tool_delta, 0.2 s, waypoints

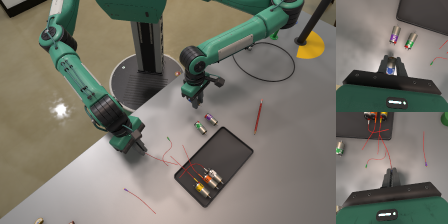R -89 742 283, 41 88 -23, -50 0 -87, 4. L 114 752 482, 16 98 -15, -65 -1 -76, 24. Camera 814, 0 86 51, 100 0 0

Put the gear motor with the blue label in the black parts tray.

R510495482498513513496 L506510486502492486476
